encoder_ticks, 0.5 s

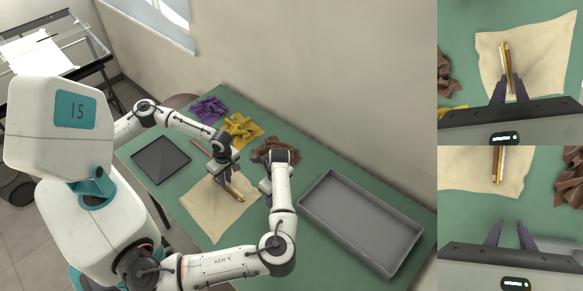R joints 98 38 -100 81 -83 86 -48, 539 -233 72, 0 0 -100, 100 1 0, 40. L joints 94 4 -98 75 96 -84 -18, 476 -35 51, 0 0 -100, -100 0 0, 20. Torso joints 273. Base. Camera 82 -532 1025, 40 52 -76, 74 -67 -7
3166,2486,905,2975,1104,3021,1496,40,3122,2088,936,2906,3139,1093,1838,20,273,0,0,2048

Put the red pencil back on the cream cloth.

3168,2486,906,2975,1105,3024,1496,40,3126,2222,936,2972,3133,1088,1770,20,272,0,0,2048
